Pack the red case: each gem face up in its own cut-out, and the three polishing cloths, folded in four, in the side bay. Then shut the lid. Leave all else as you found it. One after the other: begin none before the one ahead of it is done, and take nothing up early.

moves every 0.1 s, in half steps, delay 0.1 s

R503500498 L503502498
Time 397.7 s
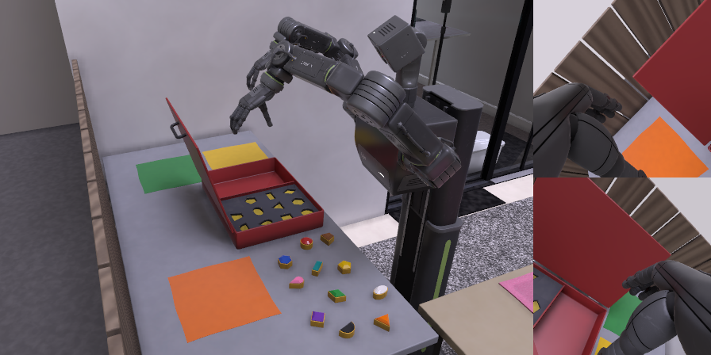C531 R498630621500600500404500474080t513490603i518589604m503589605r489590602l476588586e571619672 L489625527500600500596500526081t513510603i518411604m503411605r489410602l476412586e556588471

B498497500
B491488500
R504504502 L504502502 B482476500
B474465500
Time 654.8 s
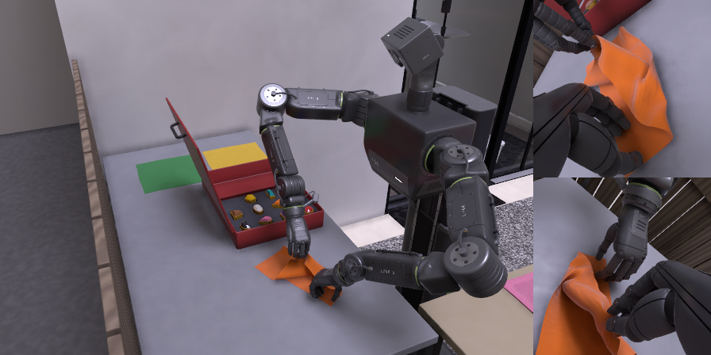C531 R523720506501600499520499402000t513532605i519543606m503540605r489538602l477539592e503633587 L539736481500600501576501435027t513480605i517441605m503441605r489441602l477439592e601656418

hold
Lt500495500i500504500m500505500r500505500l500505500
hold
L500506500t500495500i500504500m500505500r500505500l500505500
R501502502 Lt500495500i500504500m500505500r500505500l500505500
Lt500495500i500504500m500505500r500505500l500505500
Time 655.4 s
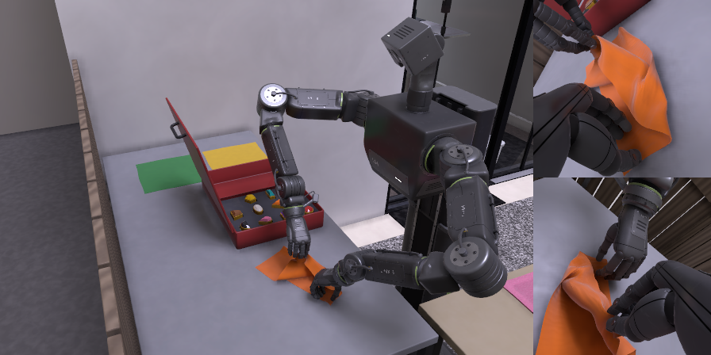C531 R523720506501600499520499402000t513532605i519543606m503540605r489538602l477539592e503633587 L539736481500600501576501435018t512477605i517446605m503446605r489446602l477444592e601656418

Lt500495500i500505500m500505500r500505500l500505500
L503506500t500494500i500505500m500505500r500505500l500505500
Lt501494500i500505500m500505500r500505500l500505500
Lt501494500i500505500m500505500r500505500l500505500
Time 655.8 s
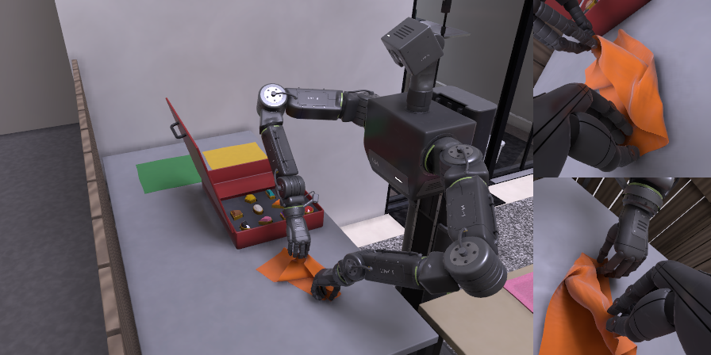C531 R523720506501600499521499402000t513532605i519543606m503540605r489538602l477539592e503633587 L539736481499600501576501435008t512472605i517451605m503453605r489453602l477451592e601656418

L501506502t501493500i500506500m500505500r500506500l500505500
Lt501493499i500506499m500506499r500506500l500505500
Lt501491499i500507498m500506499r500505500l500505500
Lt501493499i500504499m500502499
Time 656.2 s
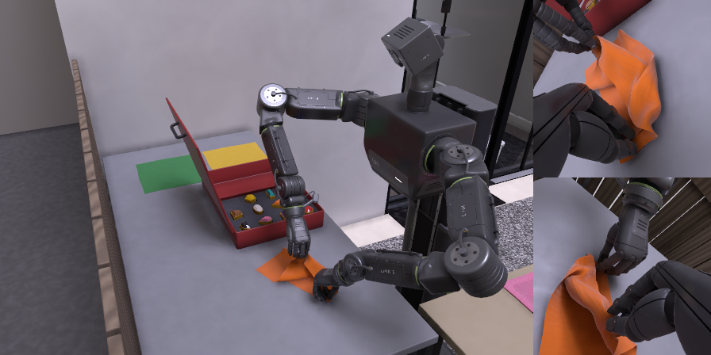C531 R523720506501600499520499402000t513532605i519543606m503540605r489538602l477539592e503633587 L539736481499600501576501435000t512468606i518457606m503458606r489460603l476457592e601656418

Lt502490497i500503499m501502499l501502500
Lt502485495i499505498m501504498
L503506500t502485495i499505498m501505498
hold
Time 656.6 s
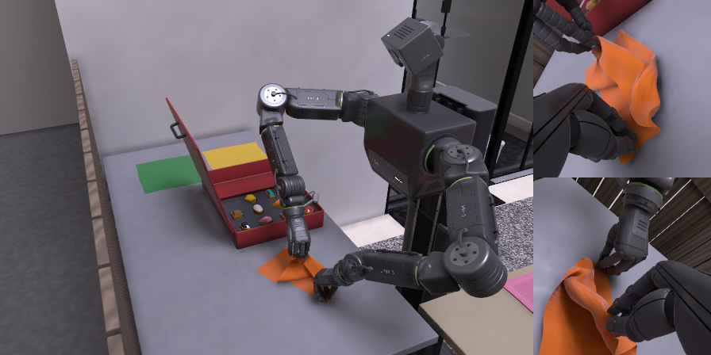C531 R523720506501600499520499402000t513532605i519543606m503540605r489538602l477539592e503633587 L539736481499600501576501435000t512465605i517460605m504457606r489462603l477460592e601656418

hold
Lt502487495i500505498
hold
L501498502
L503494500
L504486499
L504480499
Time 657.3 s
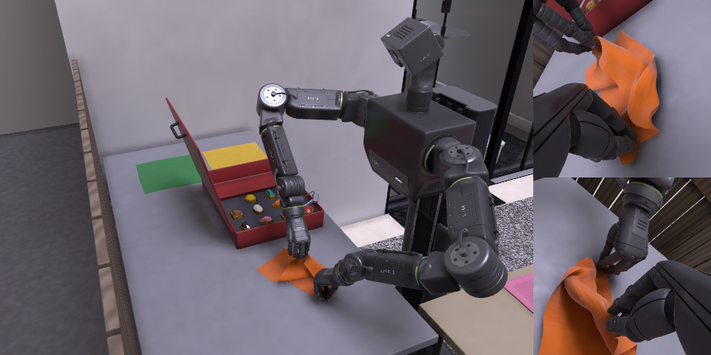C531 R523720506501600499520499402000t513532605i519543606m503540605r489538602l477539592e503633587 L539735481499600501576501435000t512465605i518459605m504457606r489462603l477460592e601656418

L503474500498498501500
L502472499498496501500
L499468498498494501500
L499466496500494500500
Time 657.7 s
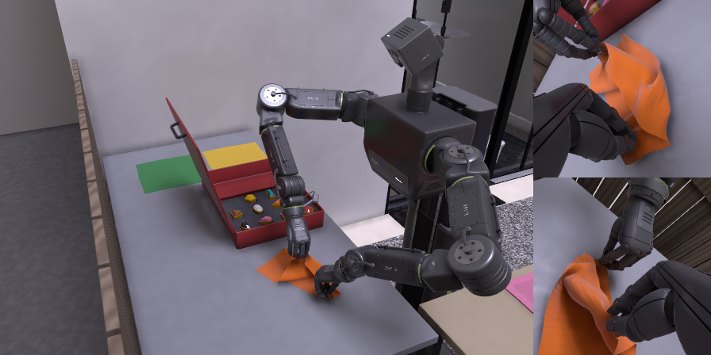C531 R523720506501600499520499402000t513532605i519543606m503540605r489538602l477539592e503633587 L539731481499600500577501436000t512464605i518459605m504457607r489462603l477460592e603654417

L499470496
hold
L500490500500498500500
L501498502
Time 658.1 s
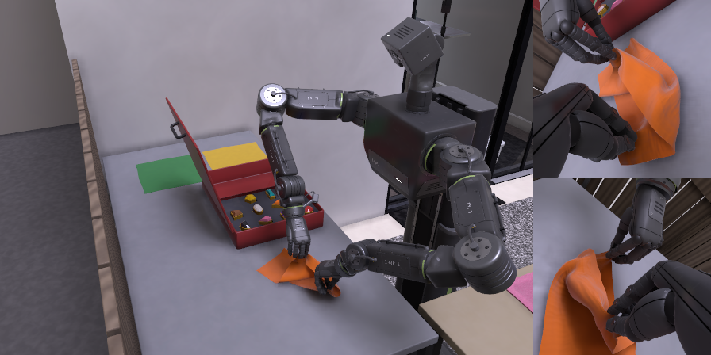C531 R523720506501600499520499402000t513532605i519543606m503540605r489538602l477539592e503633587 L539727480499600500578501438000t511463604i518459605m504457606r489462603l477460592e604652417

hold
hold
hold
hold
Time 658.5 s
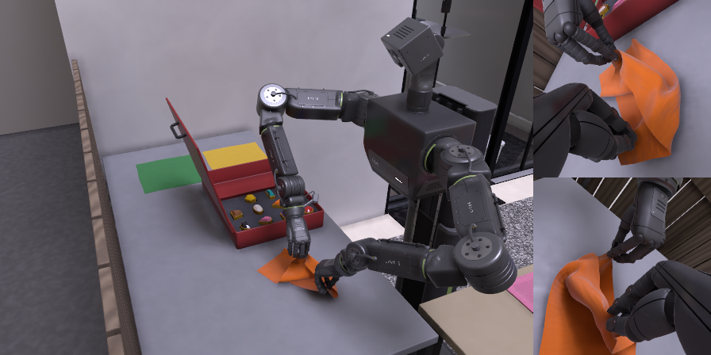C531 R523720506501600499520499402000t513532605i519543606m503540605r489538602l477539592e503633587 L539727480499600500579501438000t511463604i518459605m504457607r489462603l477460592e604652417

hold
hold
hold
hold
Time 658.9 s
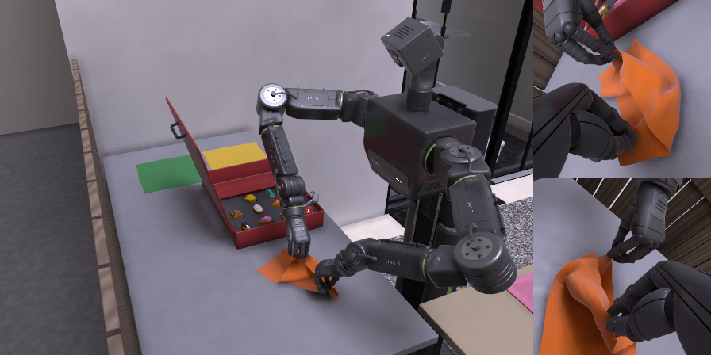C531 R523720506501600499520499402000t513532605i519543606m503540605r489538602l477539592e503633587 L539727480499600500579501438000t511463604i518459605m504457607r489462603l477460592e604652417

hold
hold
hold
hold
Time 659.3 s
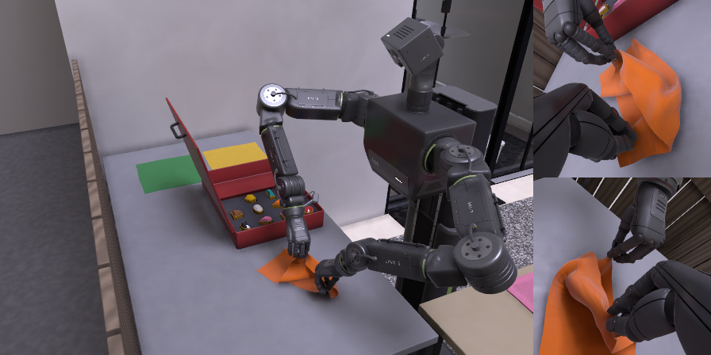C531 R523720506501600499520499402000t513532605i519543606m503540605r489538602l477539592e503633587 L539727480499600500579501438000t511463604i518459605m504457607r489462603l477460592e604652417

hold
hold
hold
hold
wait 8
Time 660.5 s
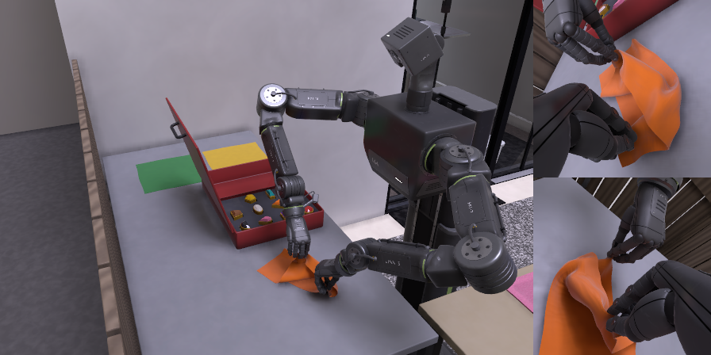C531 R523720506501600499520499402000t513532605i519543606m503540605r489538602l477539592e503633587 L539727480499600500579501438000t511463604i518459605m504457607r489462603l477460592e604652417

hold
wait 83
L500502500
R499502498 L497502500 B498500500
R493502498 L493500498 B496500500
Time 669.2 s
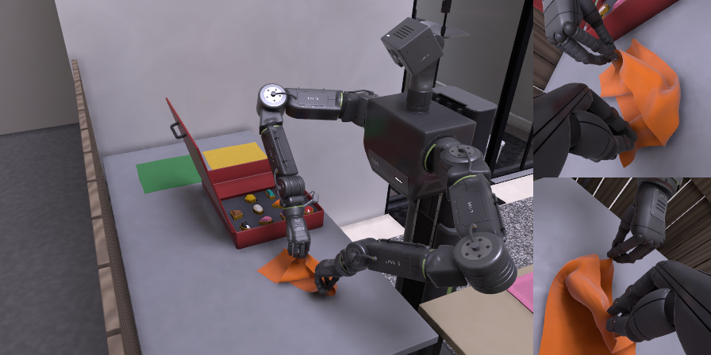C531 R523720506501600499520499402000t513532605i519543606m503540605r489538602l477539592e503633587 L539727480499600500579501438000t511463604i518459605m504457607r489462603l477460592e604652417

R489502496 L490500497 B494500500
R486500495 L485500496 B492500500
R480500493 L480502493 B490500500
R476500491 L473502490 B488500500
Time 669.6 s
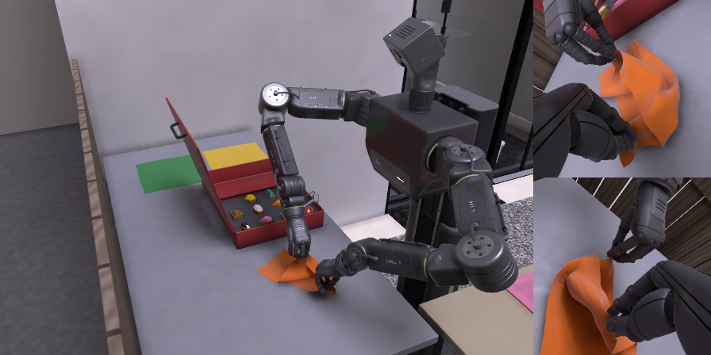C531 R524720506501600499521499402000t513532605i519543606m503540605r489538602l477539592e507631587 L540727480499600501579501438000t511463604i518459605m504457607r489462603l477460592e606652418

R470500490 L472500489 B486500500
R469502488 L468500487 B485500500
R465502486 L466500488 B485500500
R462502486 L462502486 B484500500
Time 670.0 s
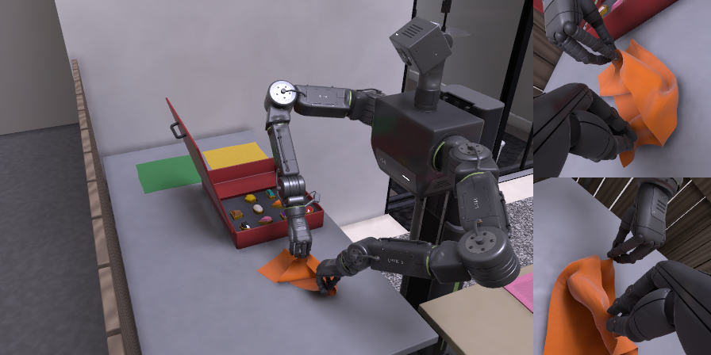C531 R525720507501600499521499402000t513532605i519543606m503540605r489538602l477539592e512631587 L540727480499600500578501438000t511463604i518459605m504457607r489462603l477460592e608651421

R459502485 L459502485 B483500500
R461500487 L459500485e469488508 B483500500
R462500486 L462500486e469484508 B483500500
R462500486 L462500486 B484500500
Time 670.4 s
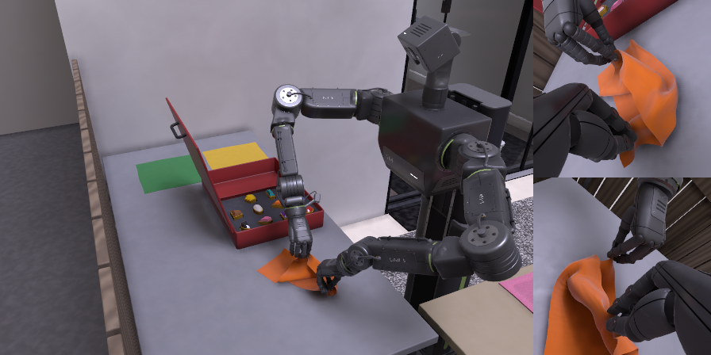C531 R525720507501600499521499402000t513532605i519543606m503540605r489538602l477539592e518637592 L541727481499600500578501438000t511463604i518459605m504457607r489462603l477460592e610649424

R463502487 L462500486 B485500500
R464502489 L465500486 B486500500
R467502489 L466500488 B487500500
R473500490 L473500490 B488500500
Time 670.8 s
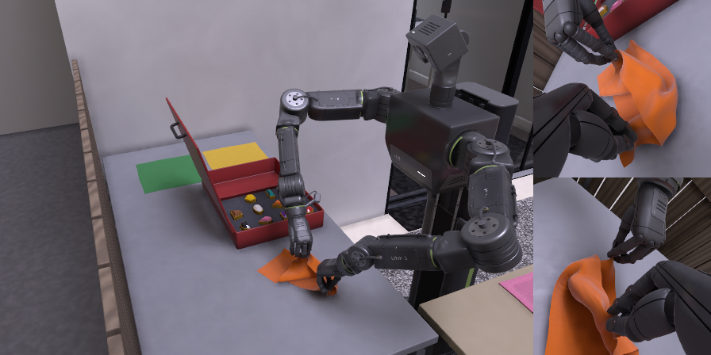C531 R525720507501600499521499402000t513532605i519543606m503540605r489538602l477539592e523641594 L540727481499600501579501438000t511463604i518459605m504457607r489462603l477460592e611648428

R477500492 L477502492 B490500500
R481502491 L481502494 B492500500
R485502493 L485502493 B495500500
L490502497 B497500500
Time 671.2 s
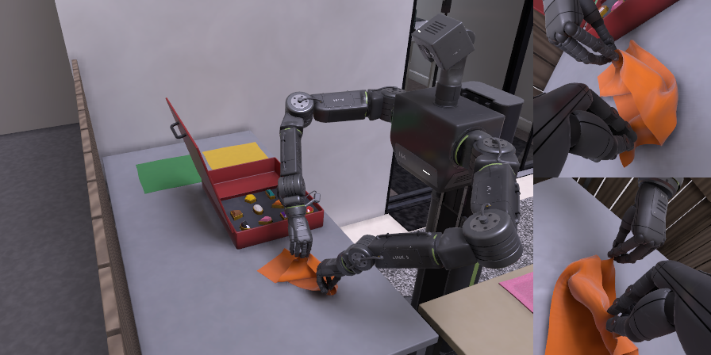C531 R525720507501600499520499402000t513532605i519543606m503540605r489538602l477539592e526644595 L540727481499600500579501438000t511463604i518459605m504457607r489462603l477460592e612648430

R494502499
hold
L500500500
R501500502
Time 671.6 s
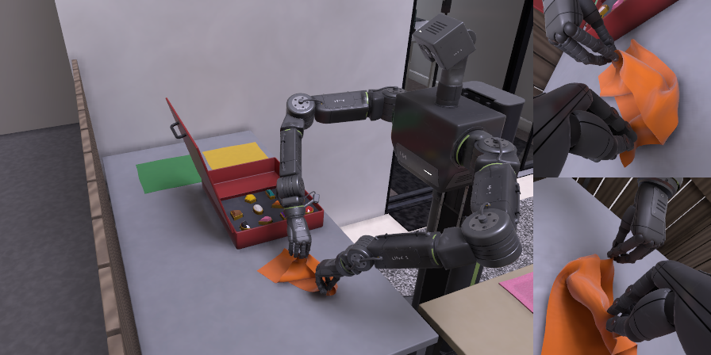C531 R524720506501600499520499402000t513532605i519543606m503540605r489538602l477539592e527644595 L540727480499600500579501438000t511463604i518459605m504457607r489462603l477460592e612648430

hold
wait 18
R498492507500508500500 L499488498500494500500
R494482512498518501500 L496474495500488500500
R487474517500526503500 L491462492500484500500
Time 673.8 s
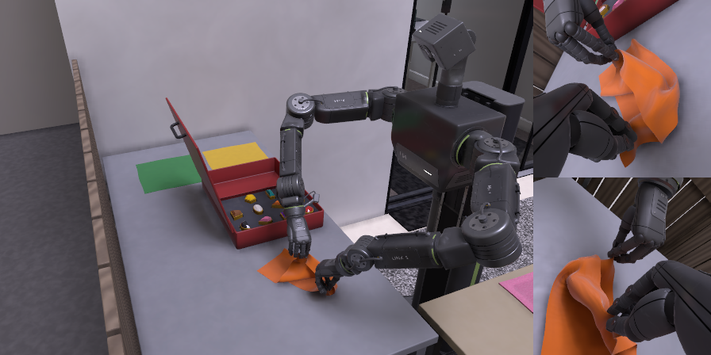C531 R524719507501600499519499402000t513532605i519543606m503540605r489538602l477539592e527642595 L539726480499600500579501439000t511463604i518459605m504457607r489462603l477460592e613647430

R486470518498528501500 L488456491500482500500
R483468517500530500500 L487454489500480500500
R483466517500530500500 L487456489500480500500
R481466519500530500500e506450511 L486456491500480500500
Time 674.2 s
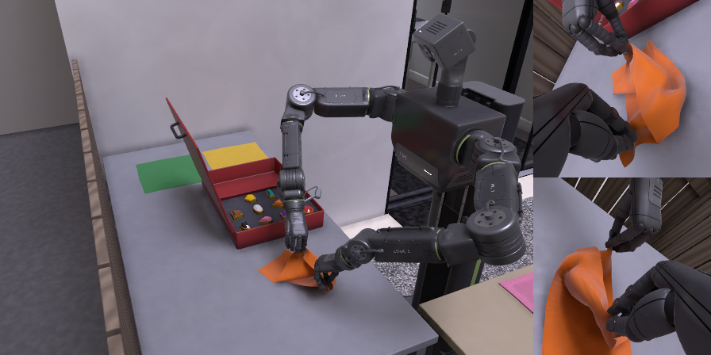C531 R521715509500600499504499400000t513532605i519543606m503540605r489538602l477539592e527633596 L538719478499600500585501447000t511462604i518459605m504457607r489462603l477460592e614645429

R481466519500530500500e504464519 L484456492500480500500
R480466517500530500500e503480528 L481454491500478500500
R477464517500530500500e502488533 L480454493500478500500
R475462516500532500500e501498532 L478454491500476500500
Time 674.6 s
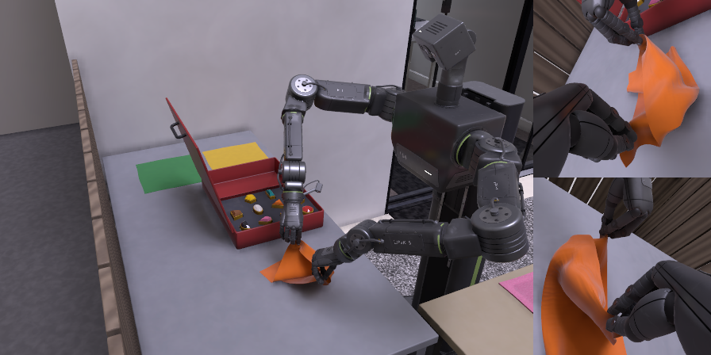C531 R518710511500600499490499400000t513532605i519543606m503540605r489538602l477539592e527629599 L535713477499600501589501455000t511462604i518459605m504457607r489462603l477460592e615643429

R473462517500532500500 L478454491498476501500
R473460517500532500500 L476454491500476503500
R469460518498532501500 L474452492500476503500
R467458517498532501500 L471452491500474503500
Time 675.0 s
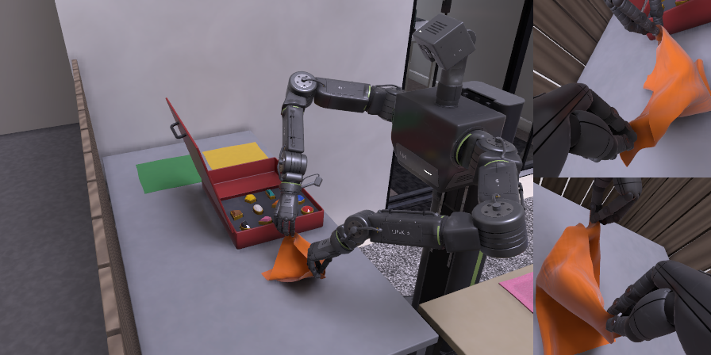C531 R514703514500600499472499404000t513532605i519543606m503540605r489538602l477539592e528627604 L531705475499600500595501468000t511462604i518459605m504457607r489462603l477460592e614640429

R467460517497532502500 L471454491500476503500
R477470512 L478468494500482503500
R486482508498514501500
R495494504 L497494500
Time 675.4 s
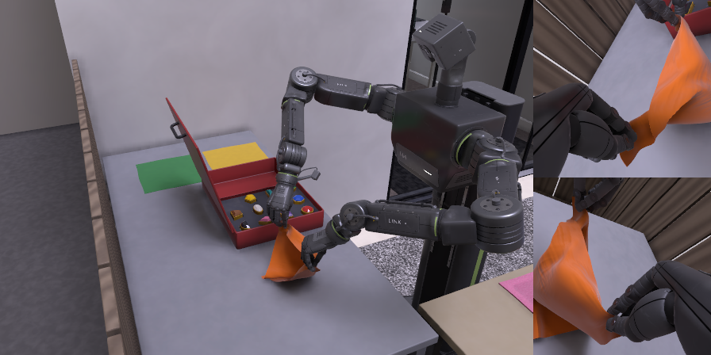C531 R509698516499600498458497409000t513532605i519543606m503540605r489538602l477539592e529625607 L527699474498600500598502479000t511462604i518459605m504457607r489462603l477460592e613638430

hold
hold
hold
hold
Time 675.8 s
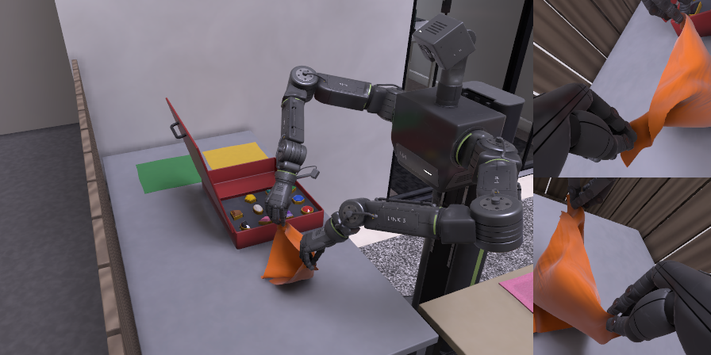C531 R508697516499600498456497410000t513532605i519543606m503540605r489538602l477539592e529625607 L527698474497600500598503480000t511462604i518459605m504457607r489462603l477460592e613638430

hold
hold
hold
hold
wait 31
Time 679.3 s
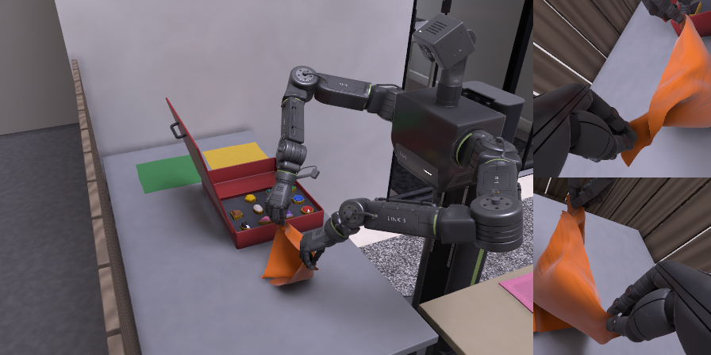C531 R508697516499600498456497410000t513532605i519543606m503540605r489538602l477539592e529625607 L527698474497600500598503480000t511462604i518459605m504457607r489462603l477460592e613638430

hold
hold
hold
hold
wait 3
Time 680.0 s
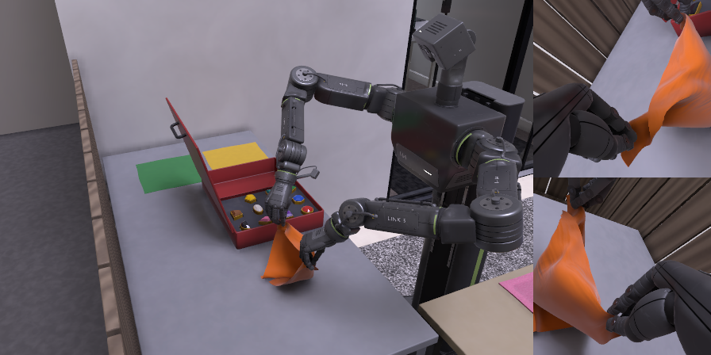C531 R508697516499600498456497410000t513532605i519543606m503540605r489538602l477539592e529625607 L527698474497600500598503480000t511462604i518459605m504457607r489462603l477460592e613638430

R491488504498510501500 L492486499501492502500
R480476507498520501500 L482472496501484502500e489482506
R471464511497528502500 L474460492501478504500
R467460512497530502500 L471456491501476504500
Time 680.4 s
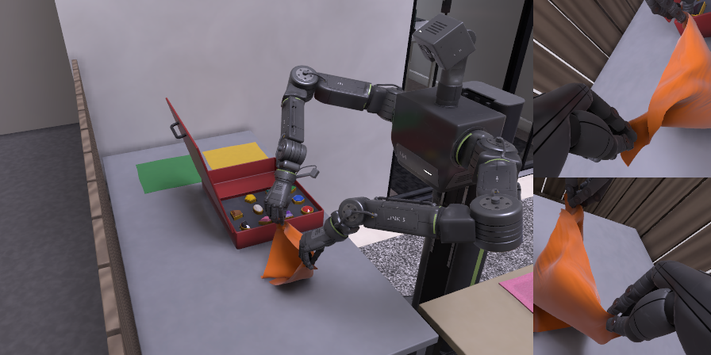C531 R507695517498600497452497413000t513532605i519543606m503540605r489538602l477539592e529624608 L525696473497600501599503485000t511462604i518459605m504457607r489462603l477460592e611636431

R467458512497530502500 L471456491501476504500
R467460509497530502500 L471456491501478504500
R470460507495528504500 L471456491499478506500
R470460507495528504500 L474458492499480506500
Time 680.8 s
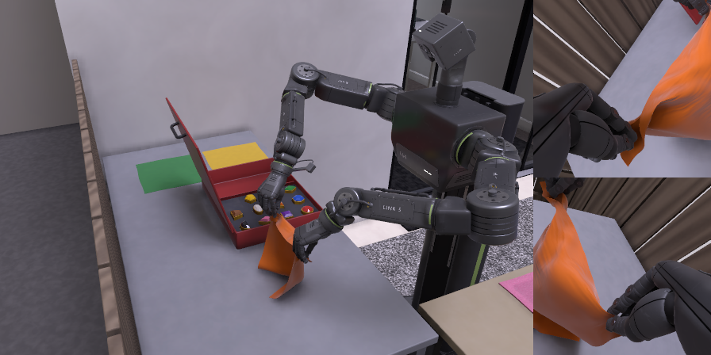C531 R501689518497600496438495421000t513532605i519543606m503540605r489538602l477539592e530622609 L520689472495600501600505497000t511462604i518459605m504457607r489462603l477460592e609634432

R470460507496528505500e506478498 L474458492499480506500
R470460507496528505500e506476495 L474458492499480506500
R471460504496528505500 L474460492499480506500
R471460504496528505500 L476460491498480507500
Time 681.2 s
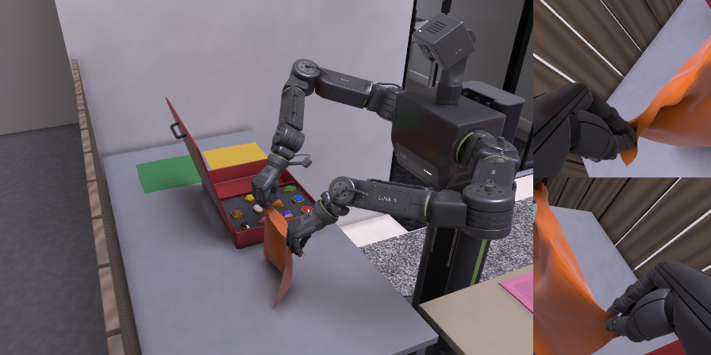C531 R496682519494600494428492431000t513532605i519543606m503540605r489538602l477539592e531619609 L516683470492600499599508508000t511462604i518459605m504457607r489462603l477460592e607631433

R472462503496528505500 L476460491498482507500
R472462503496526505500 L475460493498482507500
R472462503496526505500 L477460492499484508500e487476512
R474464502496524505500 L478464494499484508500e485478513
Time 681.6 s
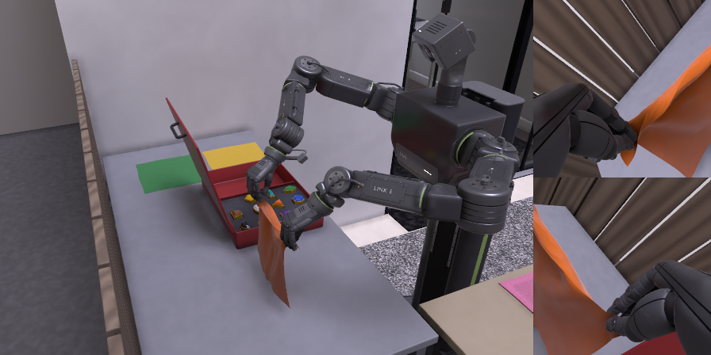C531 R492677519491599494420489441000t513532605i519543606m503540605r489538602l477539592e531617608 L512677469489599498598511516000t511462604i518459605m504457607r489462603l477460592e605630435

R481472501496518505500 L484474495499488506500e492482509
Le492494506
hold
hold
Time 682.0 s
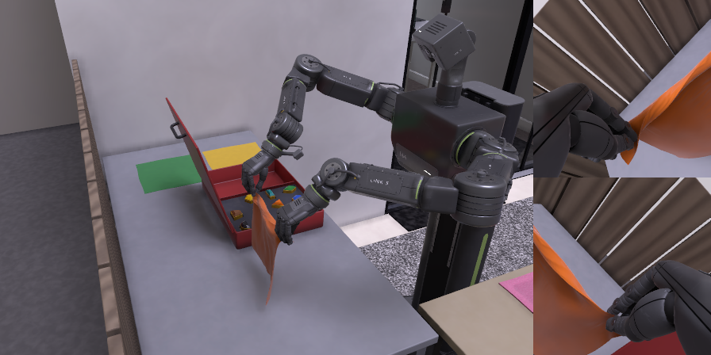C531 R488672519488599493414486451000t513532605i519543606m503540605r489538602l477539592e531615606 L509672468486599497596514523000t511462604i518459605m504457607r489462603l477460592e603627436

hold
hold
hold
hold
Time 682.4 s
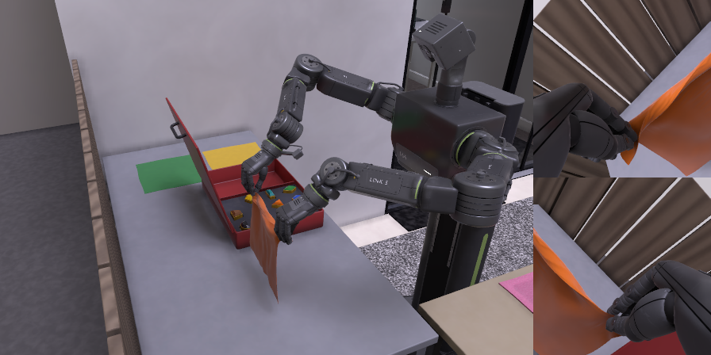C531 R488672519488599493414486451000t513532605i519543606m503540605r489538602l477539592e531615606 L509672468486599497596514523000t511462604i518459605m504457607r489462603l477460592e603627436

hold
hold
L503500500
hold
